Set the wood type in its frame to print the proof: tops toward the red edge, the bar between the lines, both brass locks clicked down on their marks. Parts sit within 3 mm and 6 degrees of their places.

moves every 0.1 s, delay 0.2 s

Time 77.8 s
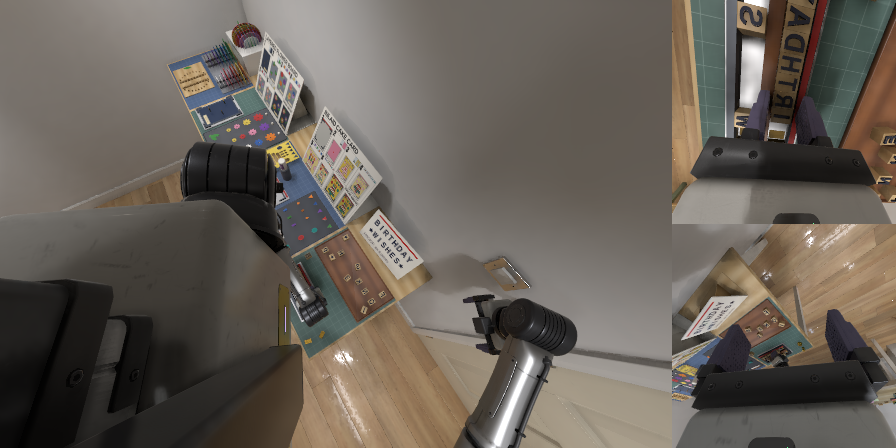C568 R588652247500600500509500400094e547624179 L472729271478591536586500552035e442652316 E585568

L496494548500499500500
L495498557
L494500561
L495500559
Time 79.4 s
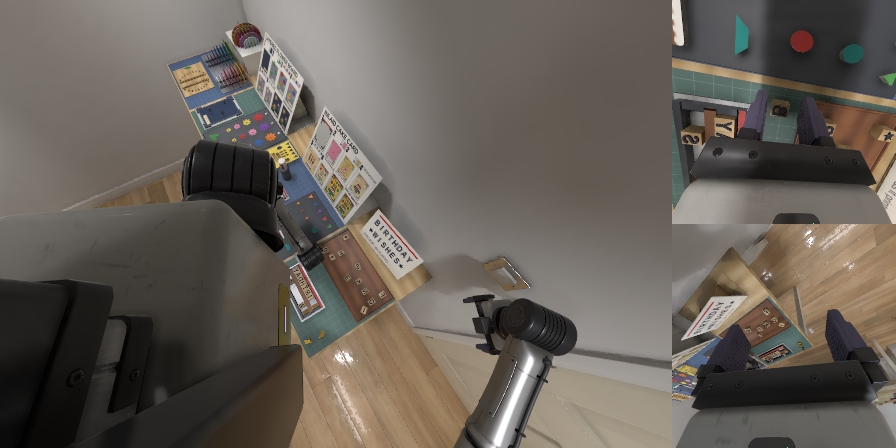C568 R588652247500600500509500400094e547624179 L468727313478591536585500553039e437636347 E585568

L500502500
hold
hold
hold
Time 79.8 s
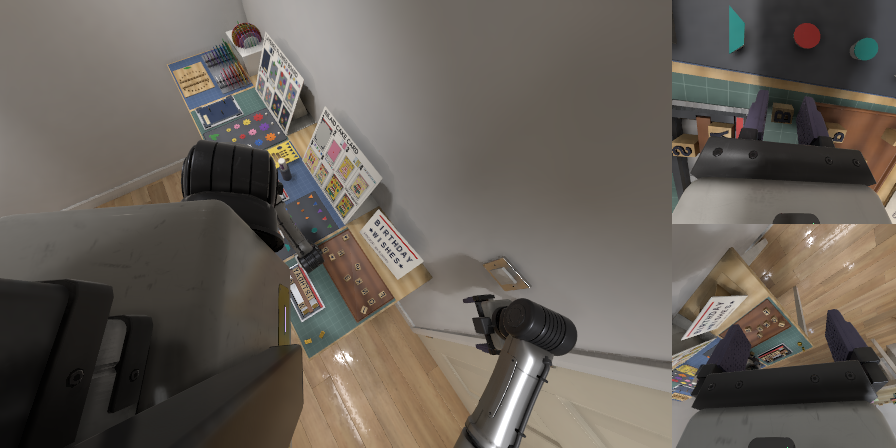C568 R588652247500600500509500400094e547624179 L468731313479591536586500551032e437637345 E585568

hold
L500500500500500500493
hold
L500500500500500500504
hold
L500498500
L500488500
L500478499
L501476491
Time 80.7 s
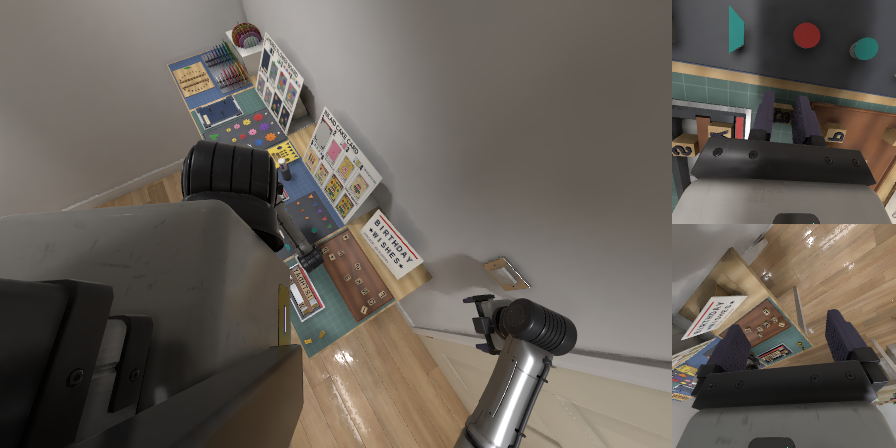C568 R588652247500600500509500400094e547624179 L468731312479591536586500551025e437637345 E585568

L503480479
L507489461
L510497449
L511500441
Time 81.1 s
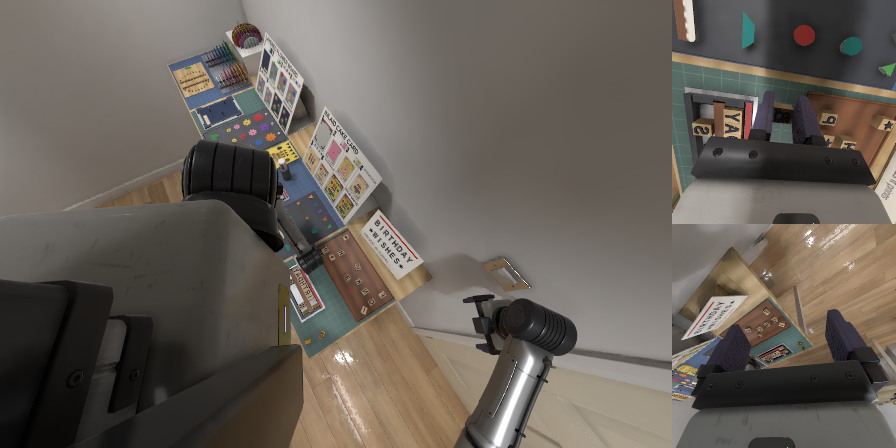C568 R588652247500600500509500400094e547624179 L469721306479591536586500551025e436638344 E585568

L511500441
L511500442
L511501444
L508502452
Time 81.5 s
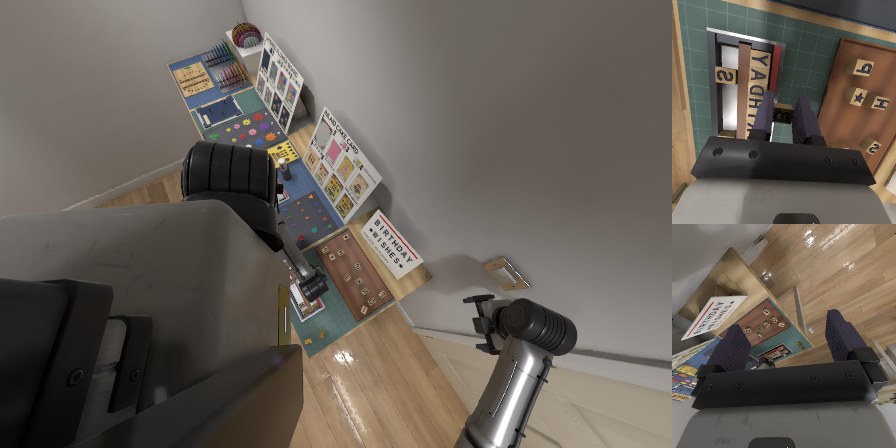C568 R588652247500600500509500400094e547624179 L473721285479591536586500551025e439647330 E585568

L506503465
L503505480
L502505490
L501503497
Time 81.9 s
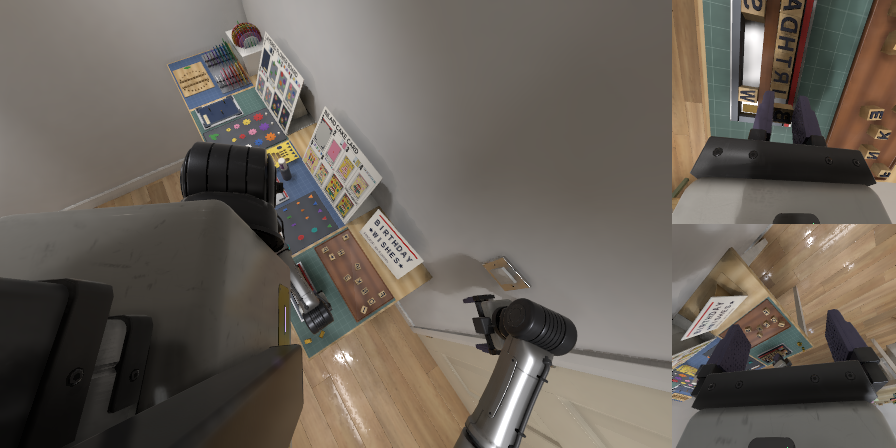C568 R588652247500600500509500400094e547624179 L476722265479591537586500551025e443653313 E585568

hold
hold
hold
hold
L496505506
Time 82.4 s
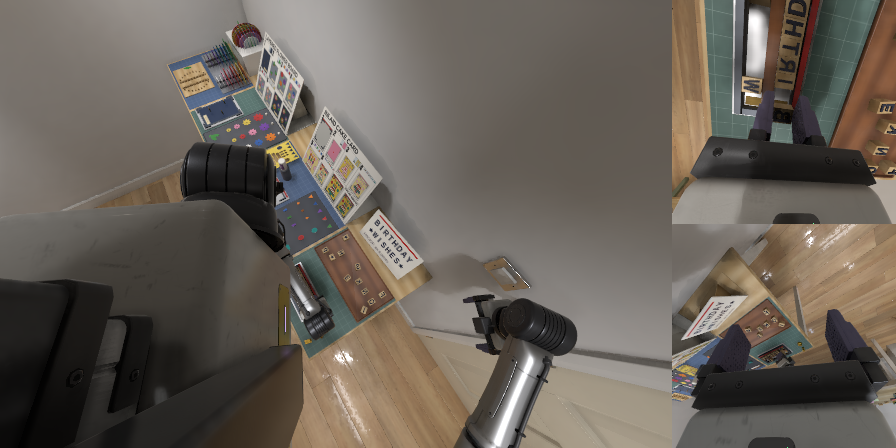C568 R588652247500600500509500400094e547624179 L477723263479591536586500551025e444654310 E585568

L493510512
L494512511
L498512505
L499510501
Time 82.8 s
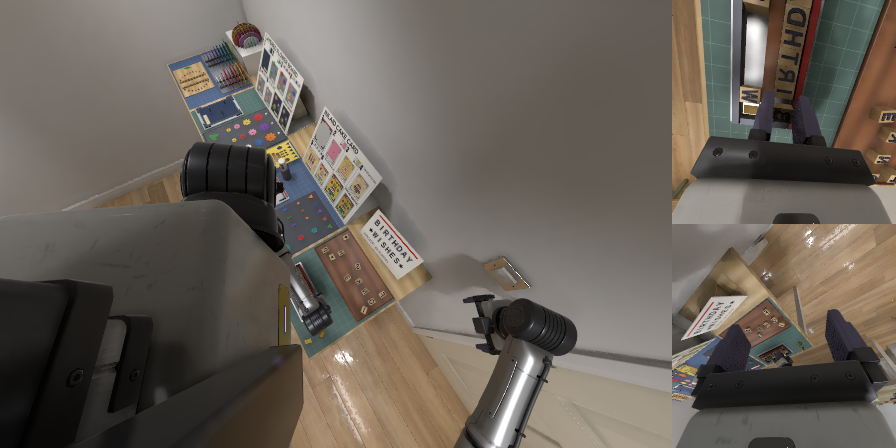C568 R588652247500600500509500400094e547624179 L475726266478591536586500551025e443654312 E585568

L499508501500499500514
L499505501500499500510
hold
hold
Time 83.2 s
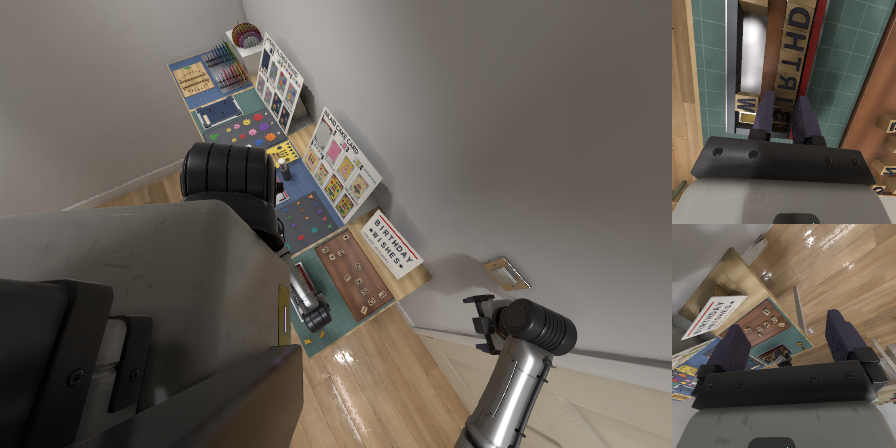C568 R588652247500600500509500400094e547624179 L474730267478591536585500552025e443654312 E585568

hold
L500500500
hold
hold
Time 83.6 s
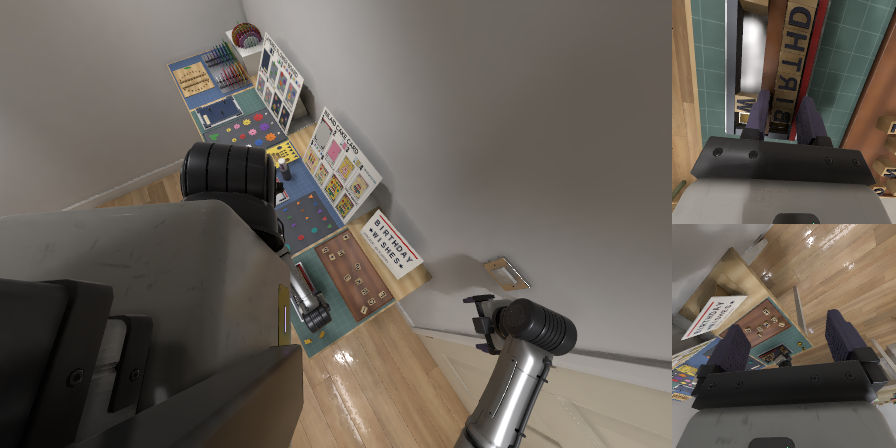C568 R588652247500600500509500400094e547624179 L474730266478591536585500552035e443654312 E585568

L500491500
L501483502500500500504e500498509
L507483515
L516488531500501500500
L524494546
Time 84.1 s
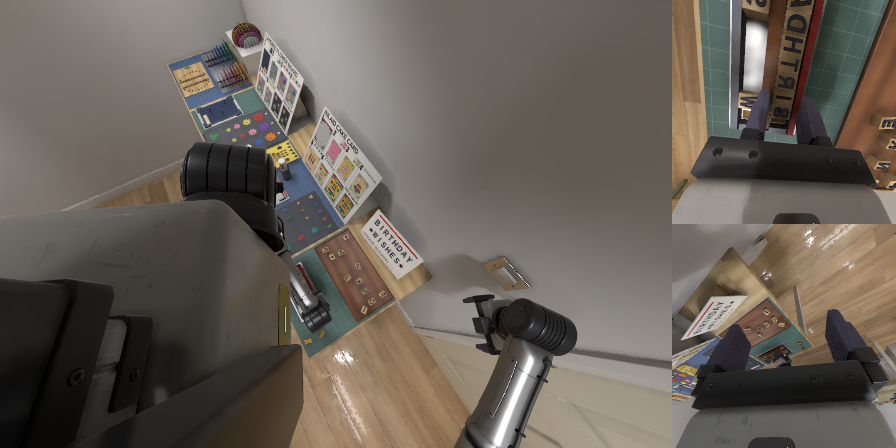C568 R588652247500600500509500400094e547624179 L475725267478591536585500552035e443653313 E585568

L528498555500502500500
L531500559
L531500559500501500500
L531500559500502500500
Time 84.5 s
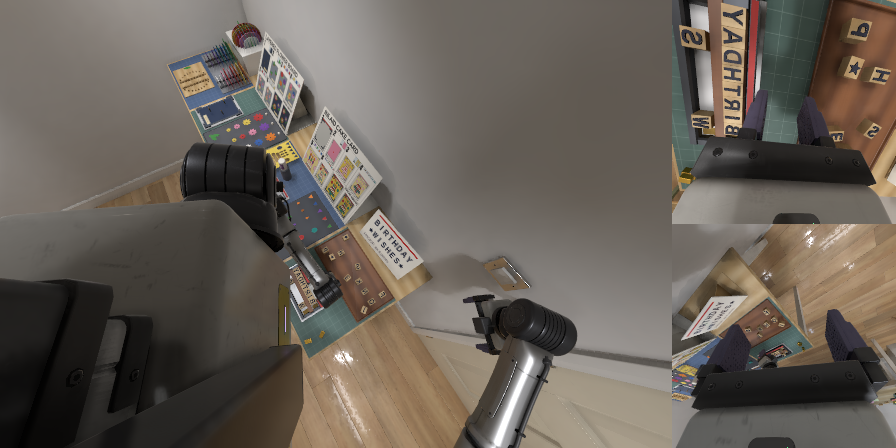C568 R588652247500600500509500400094e547624179 L485723287479591536587500550039e446650327 E585568

L531500560
L531500560500501500500
L530500557500501500500
L525502547500502500500
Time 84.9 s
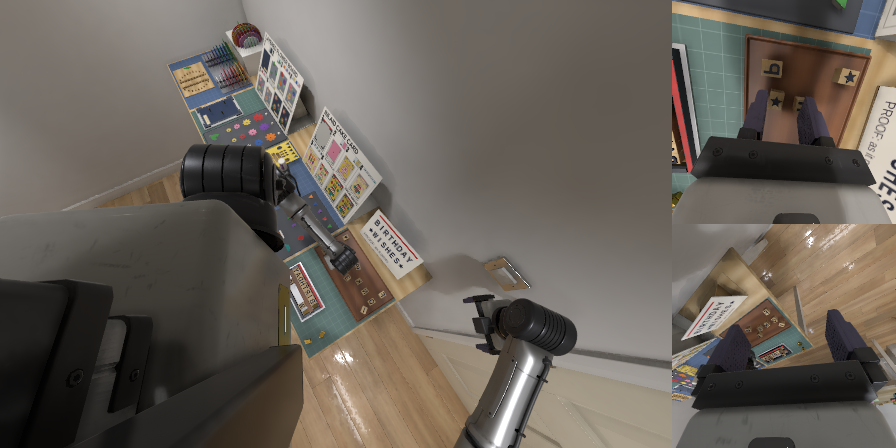C568 R588652247500600500509500400094e547624179 L498723313480591537587500548039e453643342 E585568

L518504535
L510506520
L505506510
L502504503
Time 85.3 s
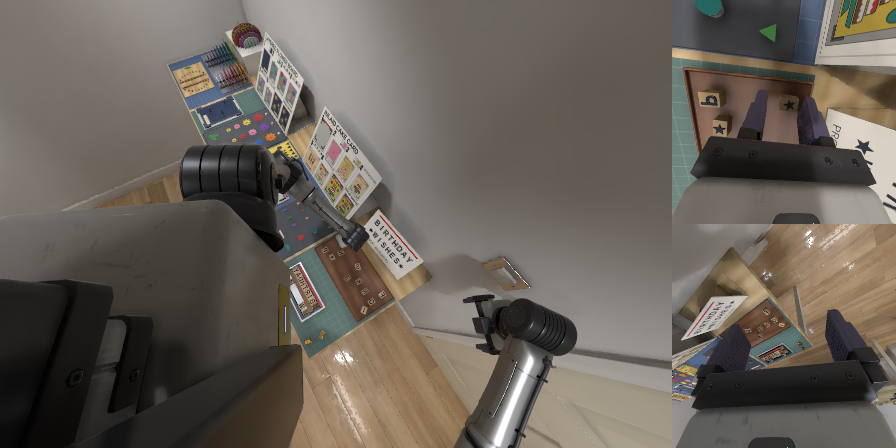C568 R588652247500600500509500400094e547624179 L508724331480591537588500547039e458638350 E585568

hold
hold
hold
L500507500
L500513500500500500481
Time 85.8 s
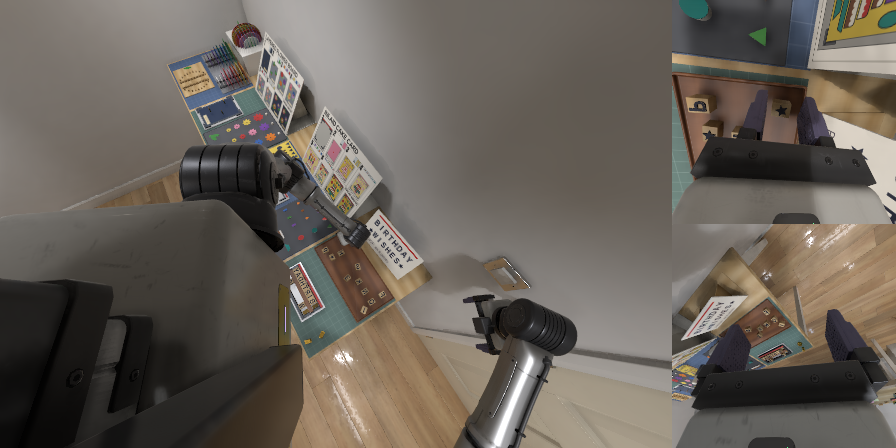C568 R588652247500600500509500400094e547624179 L509726333480591537588500547039e459638350 E585568

L500512499
L500506500
L500502500
hold
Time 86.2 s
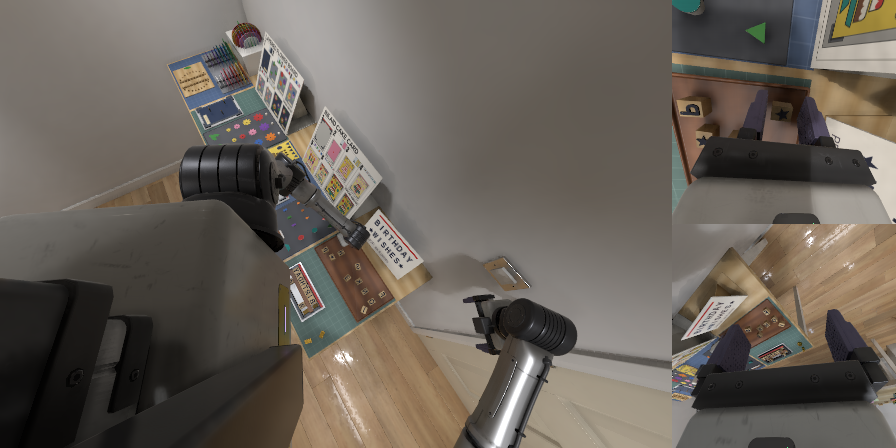C568 R588652247500600500509500400094e547624179 L509730333480591537588500547039e460640348 E585568

hold
hold
L500500500500499500493
L500500500500499500504
hold
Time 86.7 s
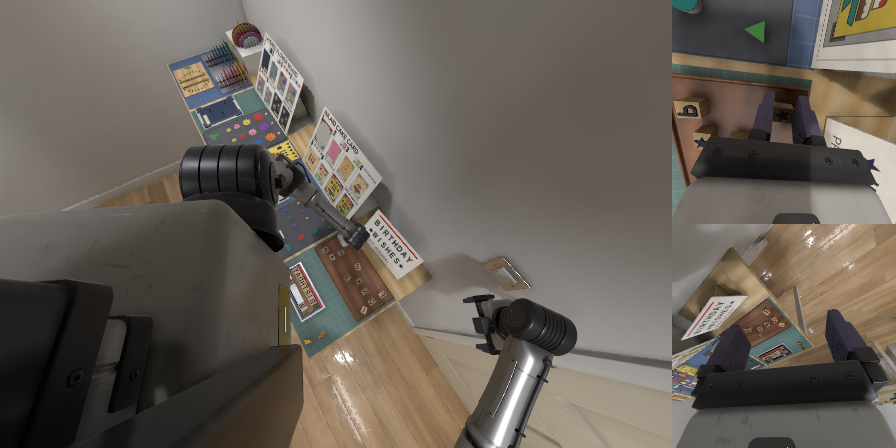C568 R588652247500600500509500400094e547624179 L509730333480591537588500547025e460640348 E585568

hold
L500488500
L499477499500502500500
L495477497500509500500
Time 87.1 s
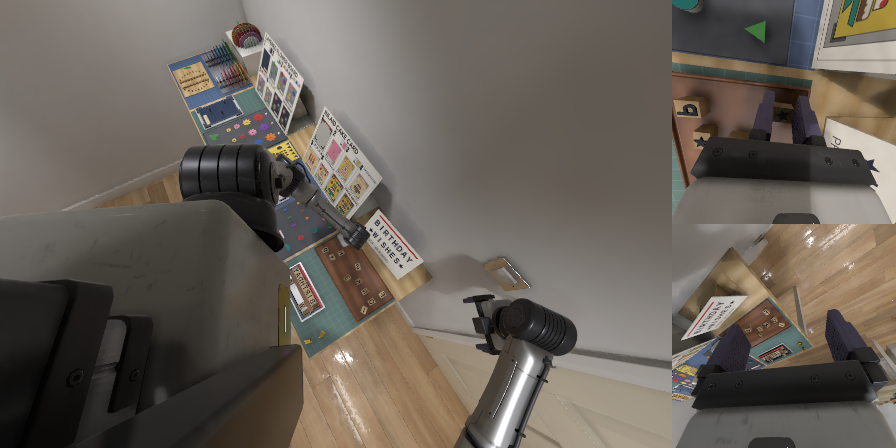C568 R588652247500600500509500400094e547624179 L509730333480591537588500548025e460640348 E585568

L490484493500518500500
L481492487500533500500
L475498481500545500500
L471500477500551500500
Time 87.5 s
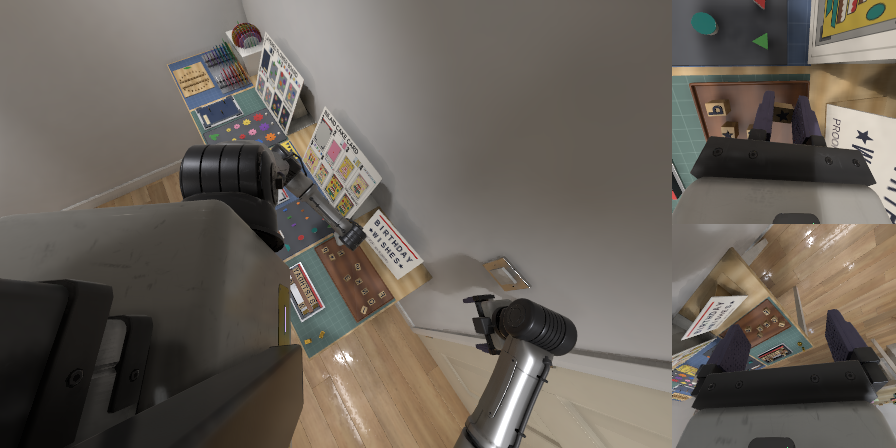C568 R588652247500600500509500400094e547624179 L506721330488591540595500530025e457636353 E585568

L470500475500552500500
L470500474500552500500
L469500472500552500500
L469500471500552500500
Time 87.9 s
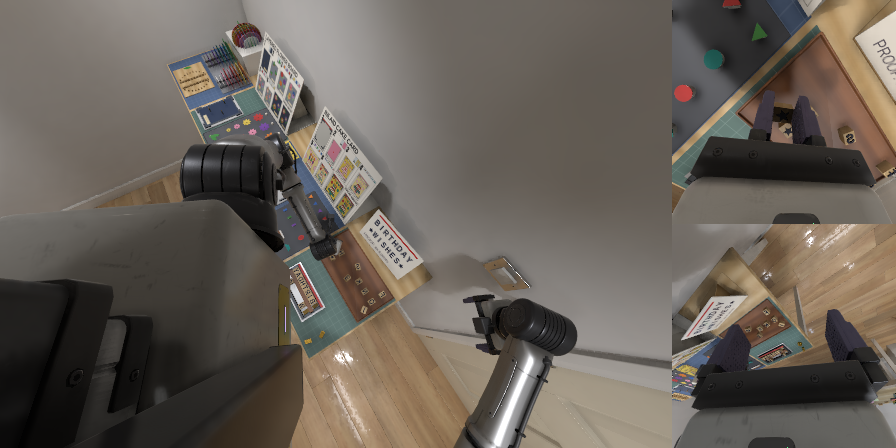C568 R588652247500600500509500400094e547624179 L492721319522591536586500448025e452629360 E585568

L468500471500552500500
L467500470499552500500
L465500469499551500500
L464501470500552500500
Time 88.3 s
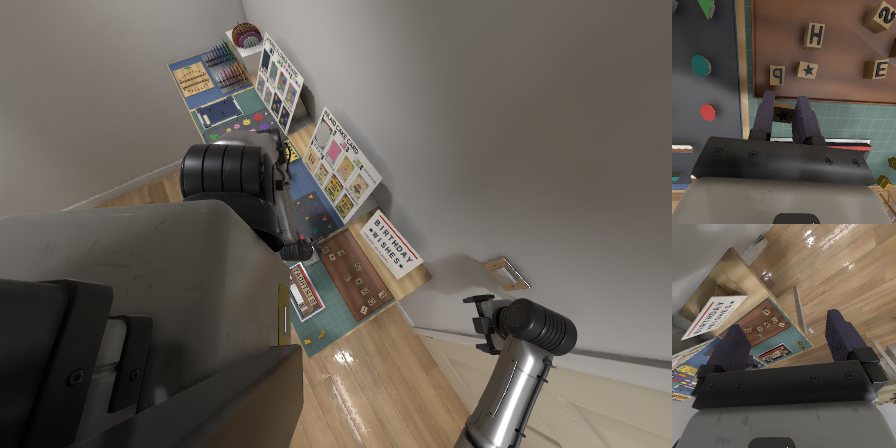C568 R588652247500600500509500400094e547624179 L480721308540591515534501406025e450626362 E585568

L463501470500552500500
L462500470500552500500
L461500471500550501500e514503500
L468502477499541501500e515506497
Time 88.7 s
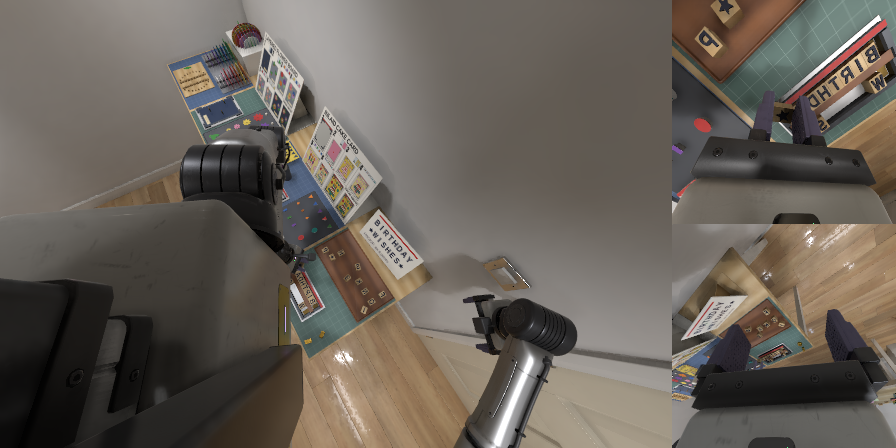C568 R588652247500600500509500400094e547624179 L464721295539591483459501409025e451624364 E585568

L477505483499531501500
L486506490500518500500
L493505495500509500500
L497503499
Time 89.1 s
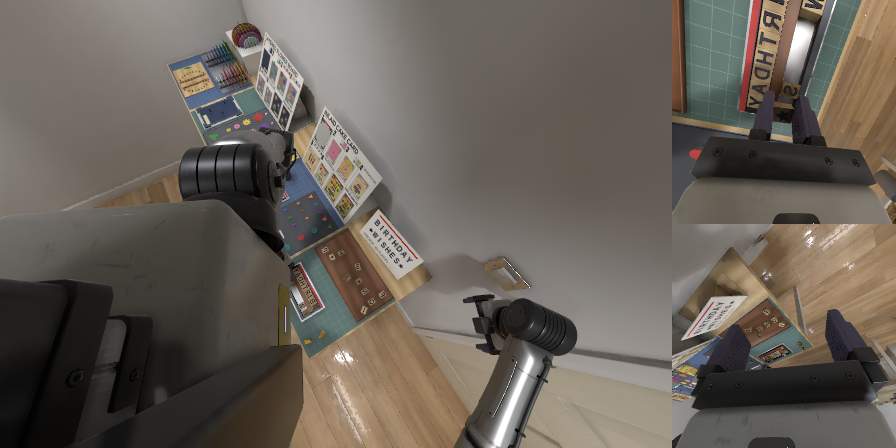C568 R588652247500600500509500400094e547624179 L452722286524591465417500444025e456626363 E585568

L500501500
hold
L500500499500500500500
L501501500
L501505499
L501509498
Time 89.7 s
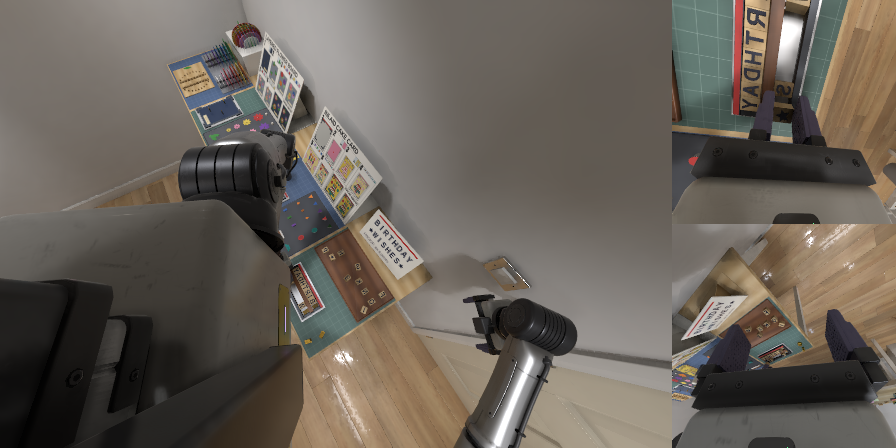C568 R588652247500600500509500400094e547624179 L450723285522591464414500448025e457628362 E585568

L500512498
L500512501
L500511502
L499509502501500501515
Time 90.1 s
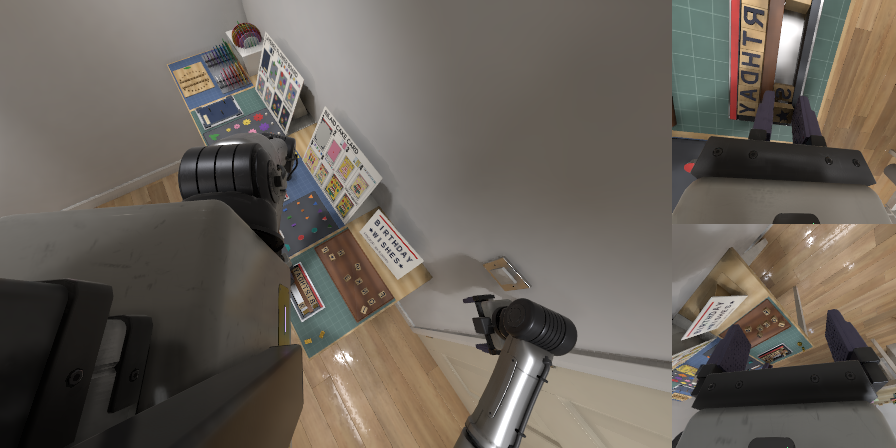C568 R588652247500600500509500400094e547624179 L451726284522590463414500448025e457629360 E585568

L499505500500500500510
L499501500500500500500
hold
L499500500
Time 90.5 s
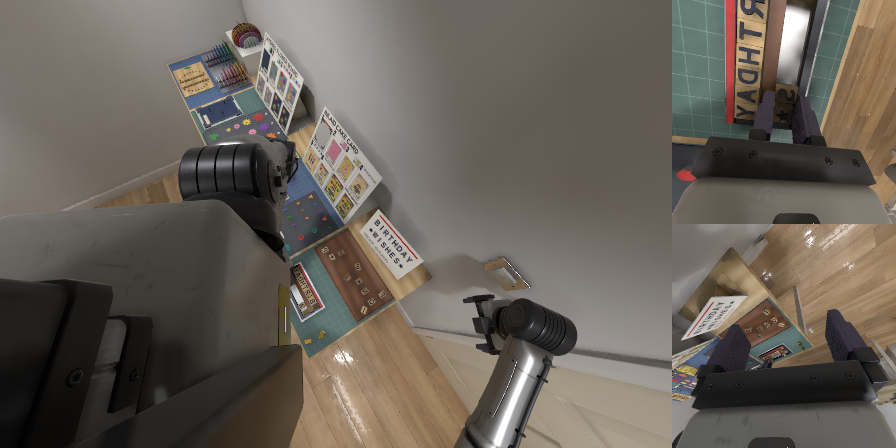C568 R588652247500600500509500400094e547624179 L451730285522591464414500448025e457631358 E585568

hold
hold
hold
L500491500
L502483500500500500504
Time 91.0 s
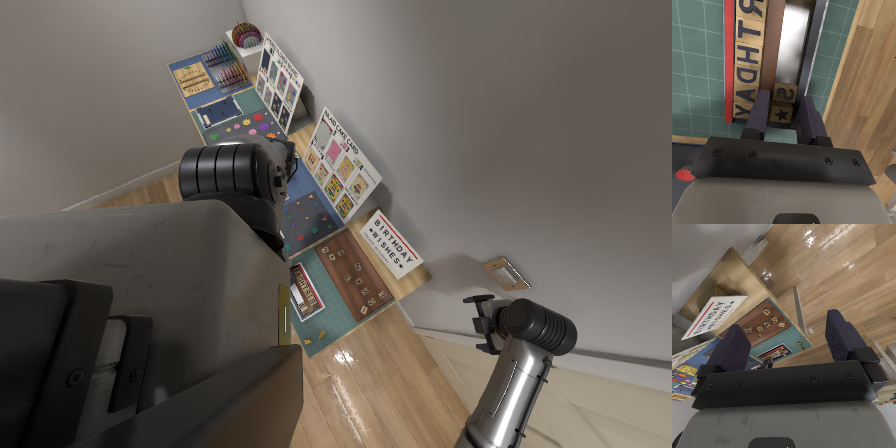C568 R588652247500600500509500400094e547624179 L450730285522591464414500448035e456631358 E585568

L514483500500499500500
L529488499500498500500
L544494499500497500500
L552498499500497500500
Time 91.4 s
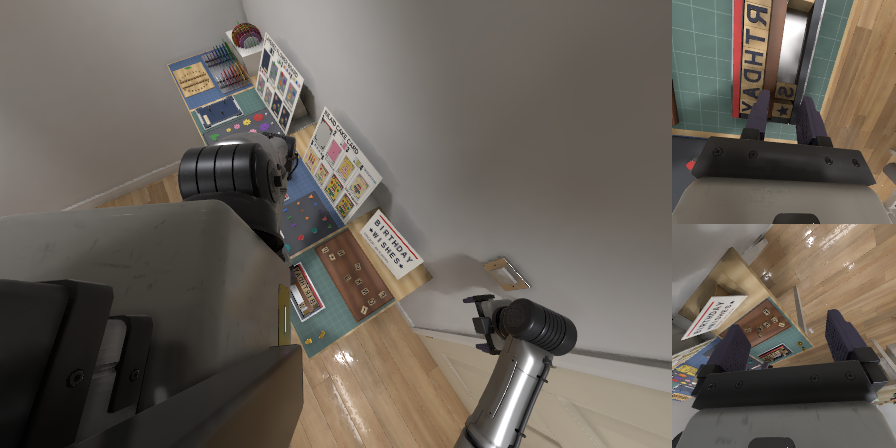C568 R588653247500600500509500400094e547624179 L452725285522591464415500448035e458628361 E585568

L557500498500496500500
L557500498499496500500
L556500499500496500500
L557500499500496499500
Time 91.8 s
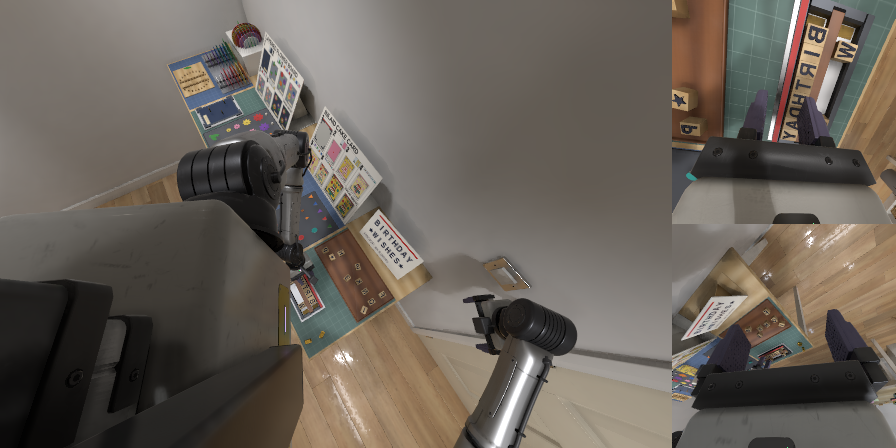C568 R588652247500600500509500400094e547624179 L473723285523591465417500444039e468627362 E585568

L557499498500496499500
L554500499500497500500
L546502500500497500500
L534505499500498500500
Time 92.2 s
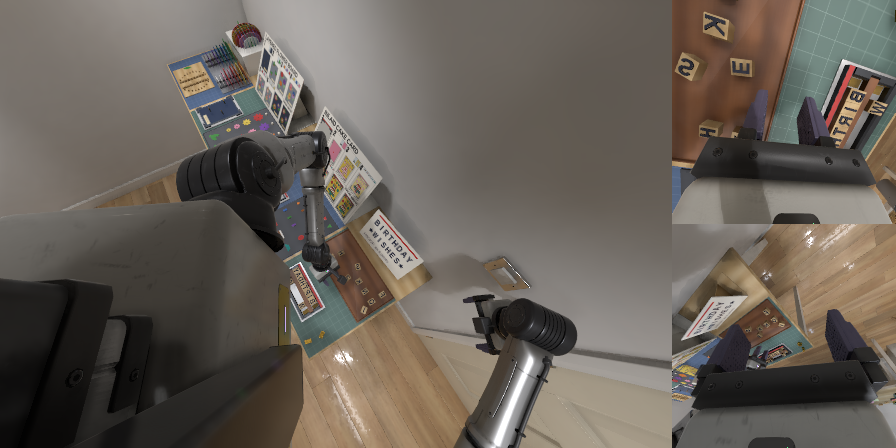C568 R588652247500600500509500400094e547624179 L497723284526591466421500439039e481627361 E585568

L518506499
L509505500500499500500
L503503500
hold
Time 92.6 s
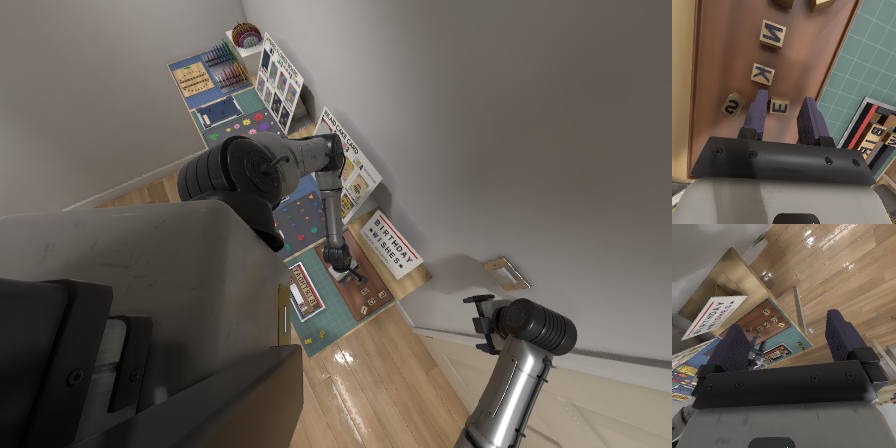C568 R588652247500600500509500400094e547624179 L513725284527591467422500437039e491627358 E585568

hold
hold
L499508501500498500500
L499514501500497500481
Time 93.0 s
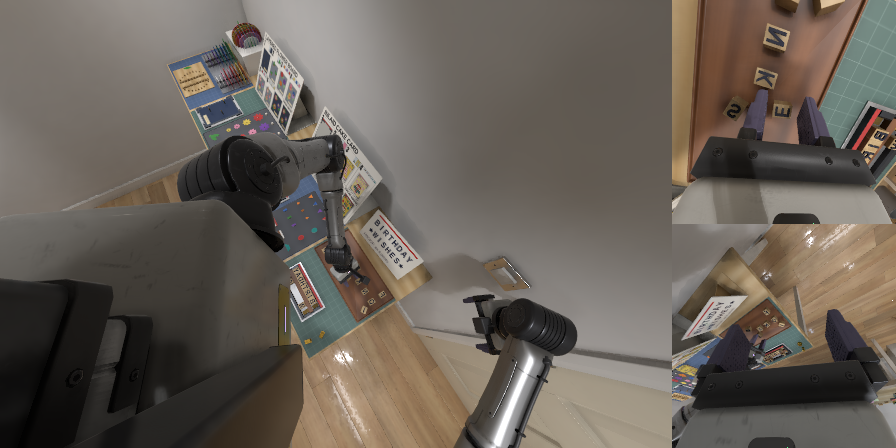C568 R588652247500600500509500400094e547624179 L513725284527591467423500436039e491627357 E585568

L499512500500498500500
L500506500
hold
hold
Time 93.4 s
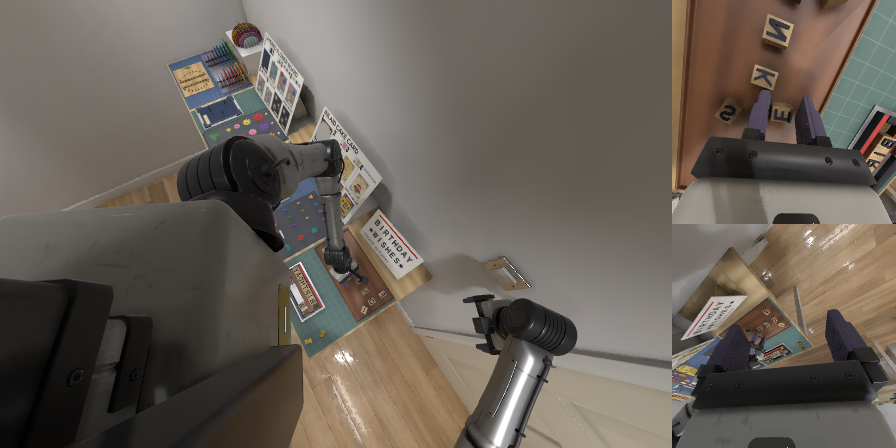C568 R588652247500600500509500400094e547624179 L513730284528591468425500434029e490630355 E585568

hold
L500500500500500500493
L500500500500500500504
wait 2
L500488500
L499477500500499500500
L496477501500492500500
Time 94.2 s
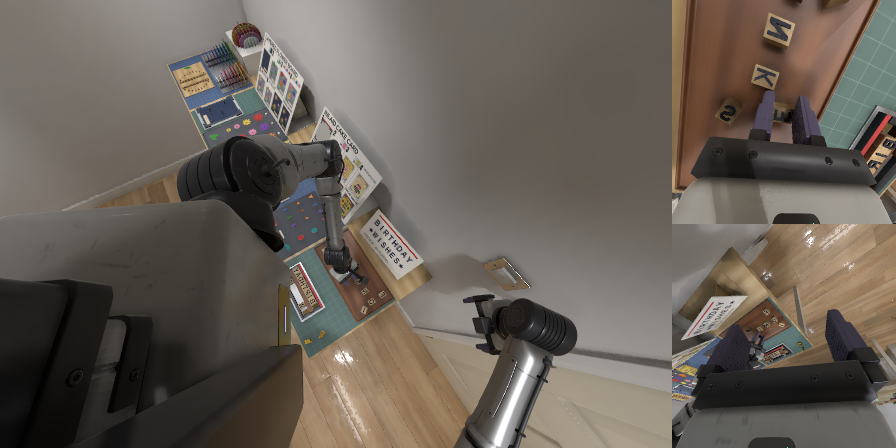C568 R588652247500600500509500400094e547624179 L513730284528591468425500434025e489630355 E585568

L491484499500482500500
L482492497500468500500
L476498498500457500500
L471501499500451500500
